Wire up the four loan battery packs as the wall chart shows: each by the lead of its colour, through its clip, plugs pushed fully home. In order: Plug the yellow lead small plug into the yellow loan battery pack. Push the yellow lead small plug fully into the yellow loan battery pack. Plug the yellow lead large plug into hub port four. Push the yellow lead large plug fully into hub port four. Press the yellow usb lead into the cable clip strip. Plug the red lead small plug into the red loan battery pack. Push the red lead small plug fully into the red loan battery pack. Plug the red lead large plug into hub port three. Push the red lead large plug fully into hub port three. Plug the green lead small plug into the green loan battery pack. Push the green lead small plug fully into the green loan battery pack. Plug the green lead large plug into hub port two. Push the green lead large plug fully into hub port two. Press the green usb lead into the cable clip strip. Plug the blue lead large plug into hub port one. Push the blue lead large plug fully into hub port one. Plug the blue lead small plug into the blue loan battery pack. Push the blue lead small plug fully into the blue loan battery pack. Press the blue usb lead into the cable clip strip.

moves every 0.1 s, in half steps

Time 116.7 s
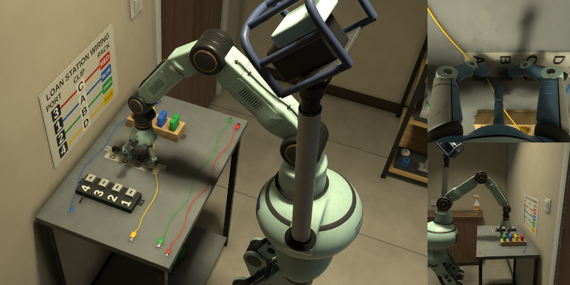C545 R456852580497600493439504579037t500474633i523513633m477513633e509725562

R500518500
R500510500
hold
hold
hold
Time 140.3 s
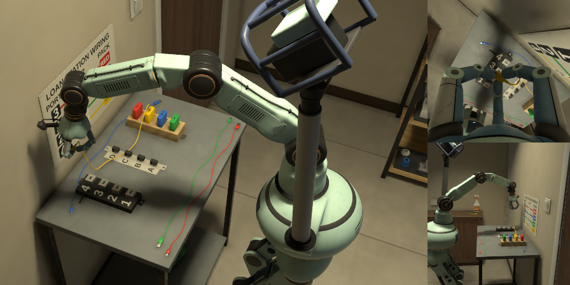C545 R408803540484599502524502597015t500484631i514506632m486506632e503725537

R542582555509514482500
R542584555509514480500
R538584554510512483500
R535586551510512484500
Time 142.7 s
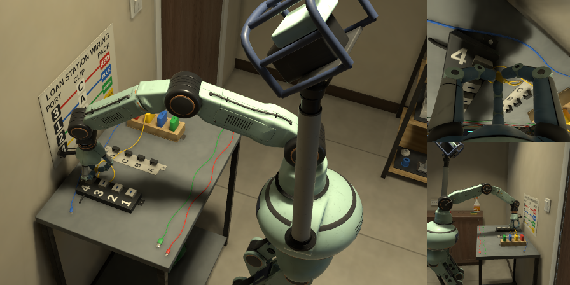C545 R417849560505599513537486592014t500486630i514506632m486506632e491749543

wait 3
R500500500
hold
hold
R500502500
hold
hold
R501504503
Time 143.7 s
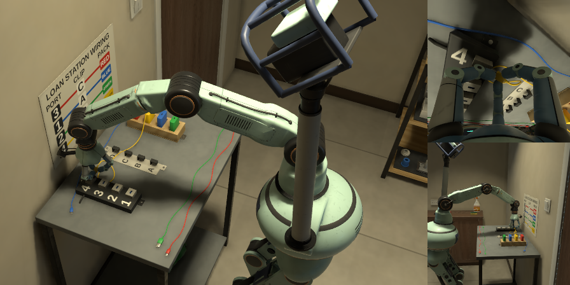C545 R417849560505599513537486592014t500485630i514506632m486506632e491749543

R503506503
hold
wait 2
R499502497
R498500495
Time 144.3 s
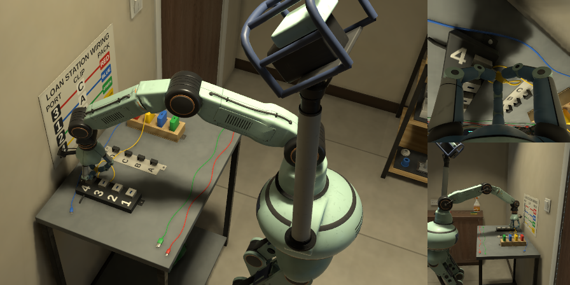C545 R418849561505599513537486592014t500486630i514506632m486506632e491748544

R498496495
R498494495
R498492493503500499500t500499501
R496492492
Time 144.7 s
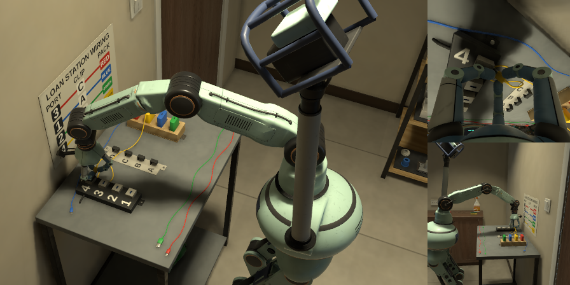C545 R417848560505599513537486592015t500484631i514507633m486507633e491748543

R496492492503500499500
R495494490503500499500
R494494487503500499500
R495496485504500499500
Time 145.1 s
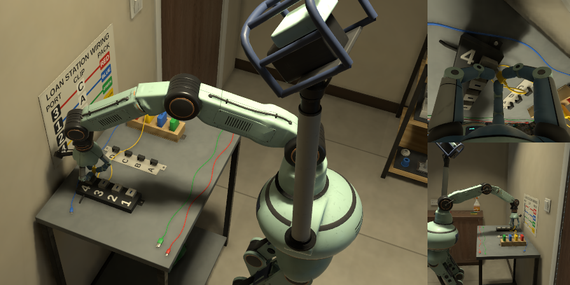C545 R416846557506599516537483591016t500484631i514507633m486507633e491749541

R496500488504500499500
R496500488503500499500
R498492495
R500482500500494500500
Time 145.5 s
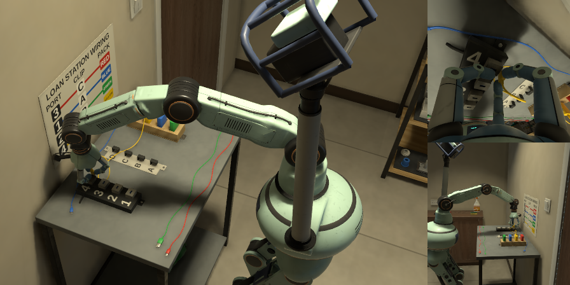C545 R415845555507598518537481591016t500484631i514507633m486507633e490750539

R501482498500468500500
R502488494500440500500
R501492492500418500500
R503494492500406500500
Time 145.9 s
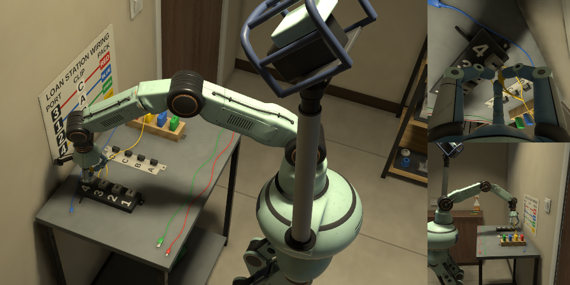C545 R415842554499598519498481598016t500484631i514507633m486507633e493743538

R502498494500402500500
R501498496498400499500
R501500498498404499500
R500500500500412500500
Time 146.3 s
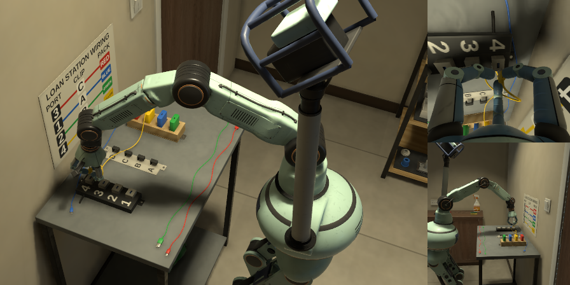C545 R415842553487598514432481571016t500484631i514507633m486507633e497735540

R501500503500428500500
R501500503498448499500
R499500502498470499500
R499500502500488500500
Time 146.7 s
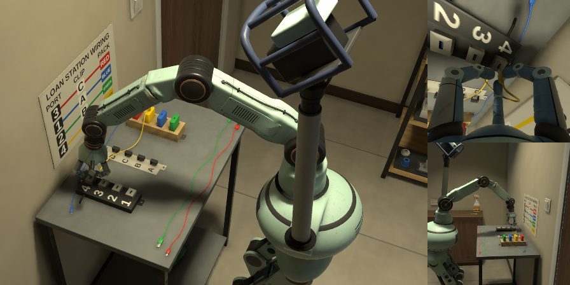C545 R416842553483598508410481539016t500484631i514507633m486507633e498733542

Rt500501500i496499498m504499498
hold
hold
R499502496499500496500i495499498m505499498
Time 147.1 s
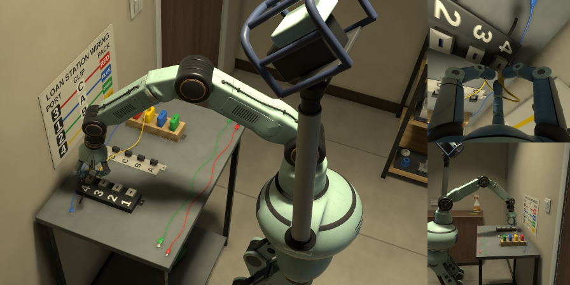C545 R415842553483598507409481537015t500485631i514506633m486507633e498733542

R501504492498498493500
R500506494498500493500
R501506498
R500504500500500500500
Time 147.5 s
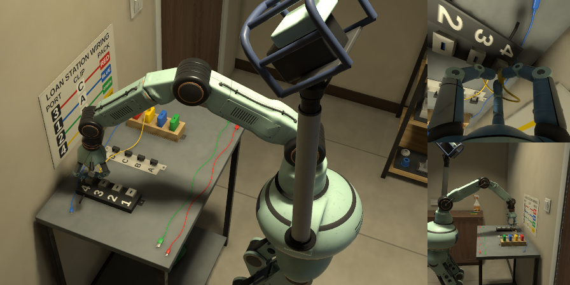C545 R416843552487599506408485537015t500485631i514506633m486506633e497736542

hold
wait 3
R500502500
R500504500
R500504500
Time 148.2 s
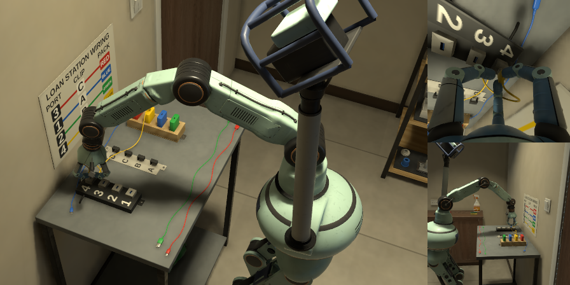C545 R416844552486599507408485537015t500485631i514506633m486506633e497736542

R500504500
R500504500
R500504500
R500504500
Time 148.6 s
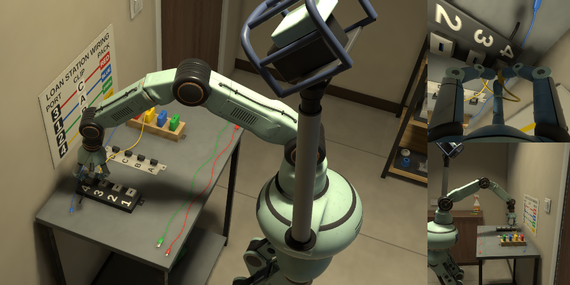C545 R415844552486599507408485537015t500485631i514506633m486506633e496736542

R502504501
R502504501
R500504500
hold
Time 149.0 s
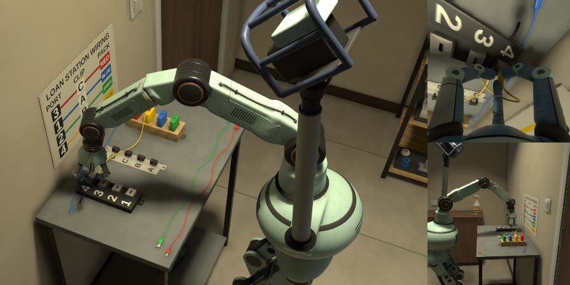C545 R416845552486599507408485537015t500485631i514506633m486506633e496736542

hold
hold
Ri496500498m504499498
Rt500498501i499501499m501501499
Rt500496501i502503499m498503499
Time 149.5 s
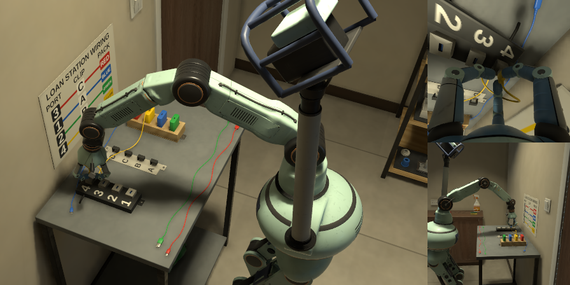C545 R416845552486599507408485537016t500484632i514506632m486507632e496736542

Rt500496501i503504500m497503500
Rm497503500
hold
Rm500501500
hold
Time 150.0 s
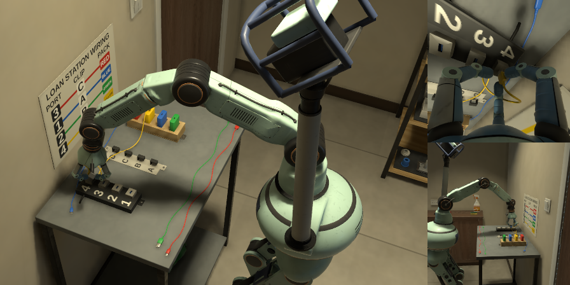C545 R416845552486599507408485537023t500481632i517510633m483510632e496736542

R497496501498500495500
R495488502496500488500
R494484506493500485500
R494484506492502482500
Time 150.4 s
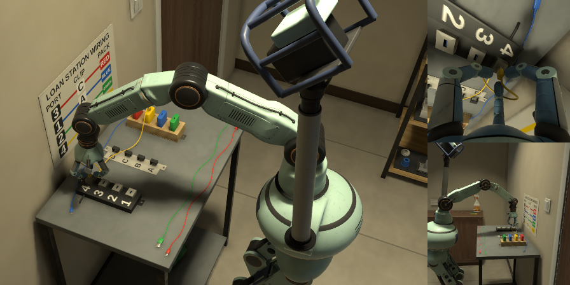C545 R415842553495600503407494537023t500481632i517510633m483510632e495740543

R494488504492502487500
hold
hold
hold
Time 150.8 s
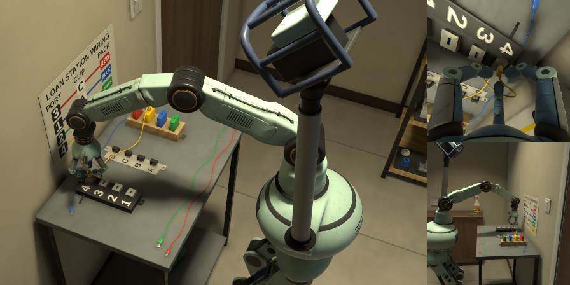C545 R414841553500600500407500538023t500481632i517510633m483510632e493744544

Rt500505500i496497500m504497500
hold
Rt500505500i496497500
Rt500504500i495498500m504498500
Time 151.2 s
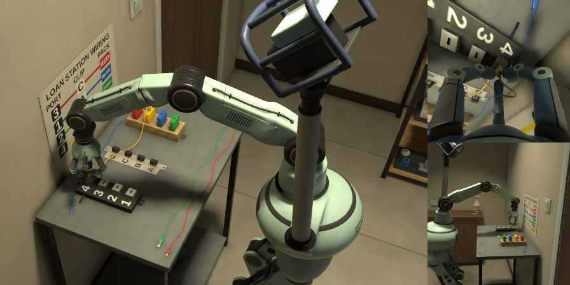C545 R414841553499600500407500538014t500486632i513507633m487507632e493744544

Rt500504500i495498500m504498500
Rt500504500i495498500m504498500
Rt500501499i498499498m502499499
Rt500504497i494496495m506496496
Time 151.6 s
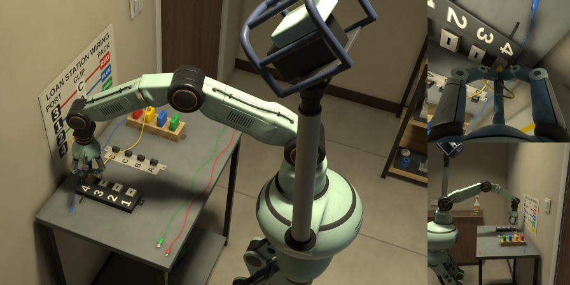C545 R414841553499600500407499538005t500490632i509505632m491505632e493744544

Rt500508495i490494492m510494492
Rt500508495i490494492m510494492
Ri491495493
Ri491495494m509495494
Rt500506496
Ri492495495m508496495
R500502500t500506497
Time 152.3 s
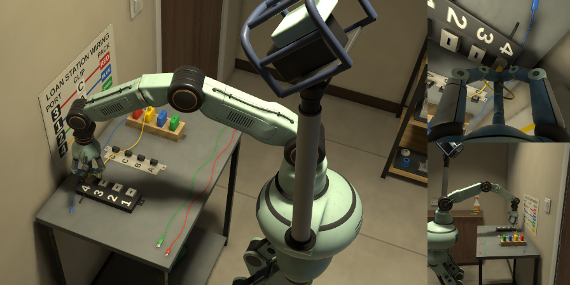C545 R414841553499600500407499538001t500492631i507504631m493504631e493744544

R500506500t500505497i493496495m507496495
R500510500i494496496m506497496
R500514500t500504498i495497497m505497497
R500518500t500503498
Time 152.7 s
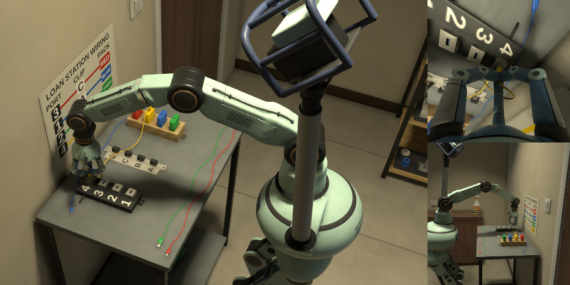C545 R414842553499600500407499538001t500492631i507504631m492504631e493744544

R500520500
R502522501i496497498m504498498
R502524501t500505498i494496496m506497496
R502524501t500507497i490494494m510495494
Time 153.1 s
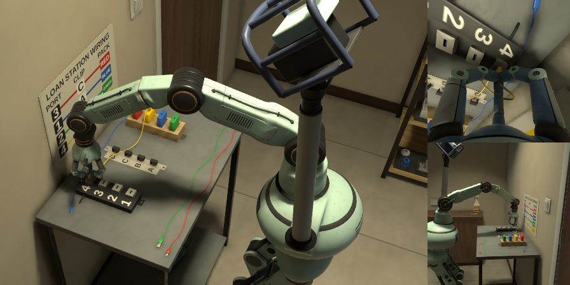C545 R414844553499600500407499538001t500491630i507504630m493504630e492745544

Rt500508496i489494493m511494493
Rm511494492
Ri488493492
hold
R501512503
R501506503
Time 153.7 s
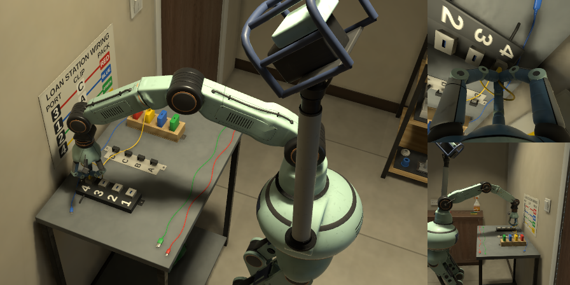C545 R414844553499600500407499538001t500492631i507504630m493504630e492746544

R501504503t500506497i491495494m509495494
Rt500497499i501500498m499500498
Rt500486502i511506501m489507501
Rt500483502i515509502m485509502
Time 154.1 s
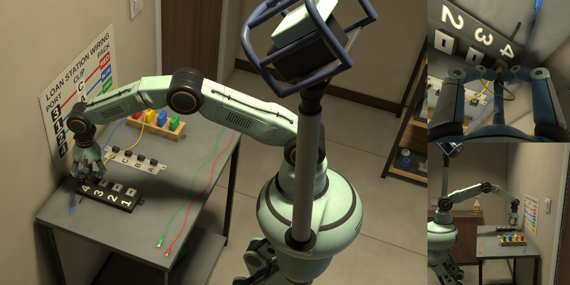C545 R414845553499600500407500538012t500484631i511506629m489507630e492746544

R500502500t500485502i516509503m485509503
Rt500493501i514508504m491505502
Rt500498500i505503502m497502501
Ri500500501
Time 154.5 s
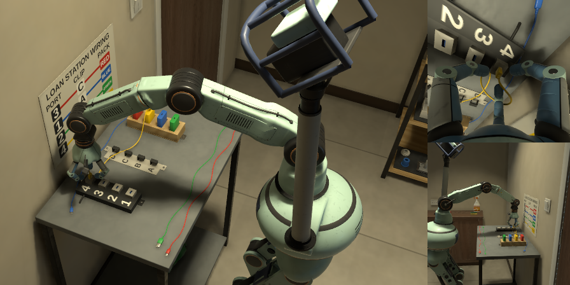C545 R414845553499600500407499538038t500474633i524514633m477513633e492746544

hold
Ri498499499
R510492495
R529476489
R546460489
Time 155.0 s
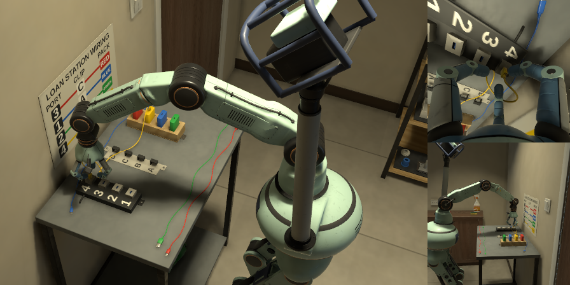C545 R418841552499600500407499538037t500474633i523513632m477513633e494741543

R555452494
R548460502
R530478506
R526492522499510497500
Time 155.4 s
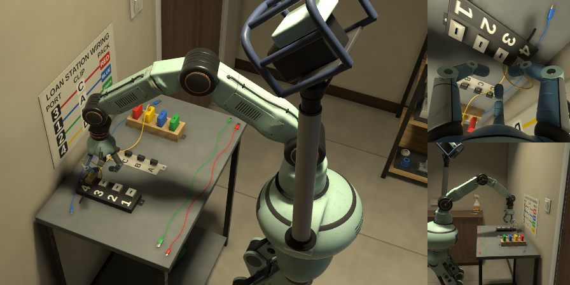C545 R427834552499600500408499539037t500474633i523513632m477513633e501728543

R539494550496524499500
R555498577496536501500
R558504593494544500500
R555516596494546500500
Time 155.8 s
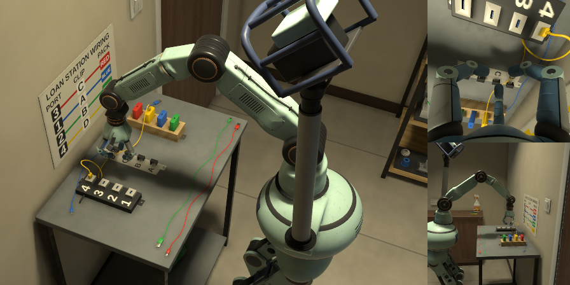C545 R439835569498600496422501563037t500474633i523513632m477513633e507723551

R552530593494546500500
R541532574496536499500
R524530545498520499500
R510526519500508500500
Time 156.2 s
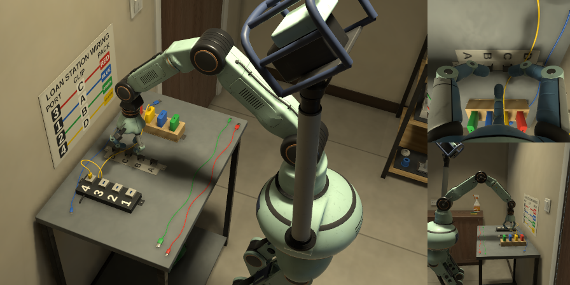C545 R446841582497600494438503578037t500474633i523513632m477513633e509724560

R506526508
R502526505
R502526505
R502520505
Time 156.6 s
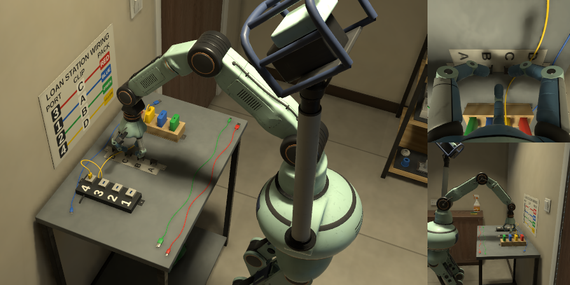C545 R447847584497600494439503579037t500474633i523513632m477513633e507726562

R501512503
hold
hold
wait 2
R488506504
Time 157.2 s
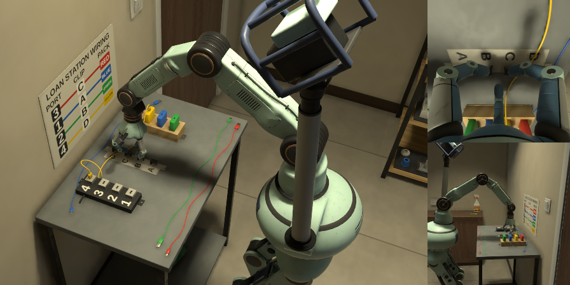C545 R447848584497600494438503579037t500474633i523513632m477513633e507727562

R476510508
R469518510
R469522508
R476524506
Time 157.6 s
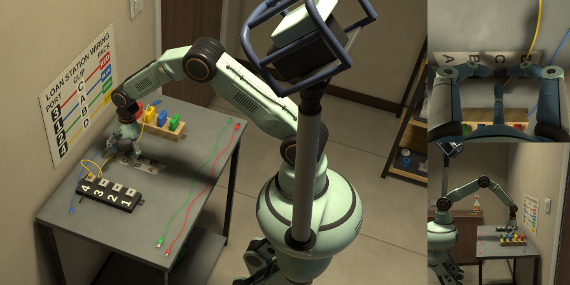C545 R441851586498600494438503579037t500474633i523513632m477513633e503734563

R486524503
R495518502
R499512502
R500506500
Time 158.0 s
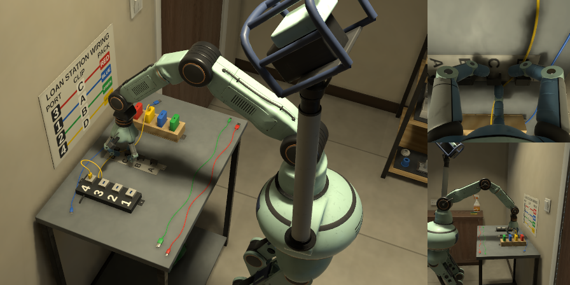C545 R439855587497600494438503579037t500474633i523513632m477513633e501737564

hold
hold
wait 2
R499504502
hold
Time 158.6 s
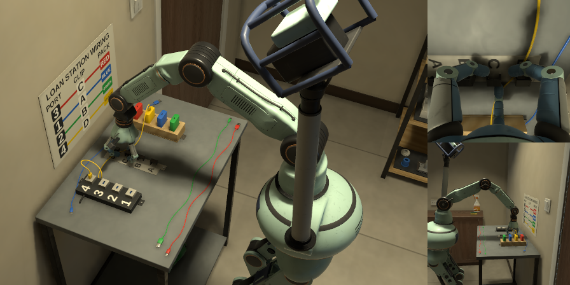C545 R439856586497600494438503579037t500474633i523513632m477513633e501738564

R500506500
hold
R500504500
R500504500
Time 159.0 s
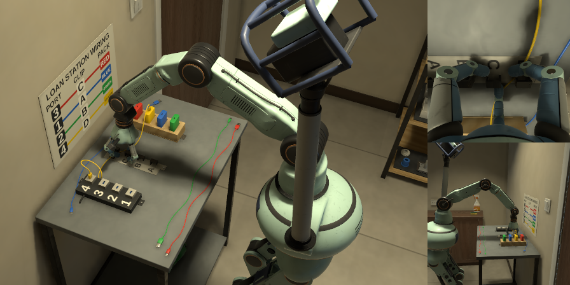C545 R439857587497600494438503579037t500474633i523513632m477513633e501738564

R500506500
R500506500
R500500500
hold
hold
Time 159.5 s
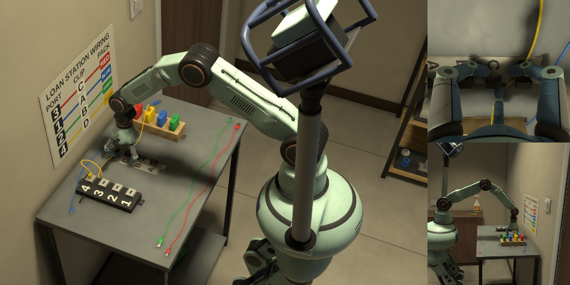C545 R439857587497600494438503579036t500474632i523513632m478513633e501739564

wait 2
Rm500499500
R498500499
R493498502
R487498506
R480498508
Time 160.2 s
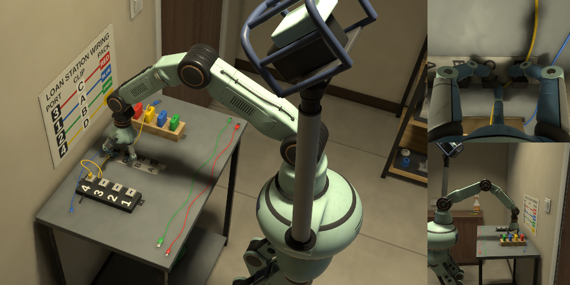C545 R438857587497600494438503579036t500474633i523513632m477513633e500740565

R475500510
R476500508
R480500510
R483500507
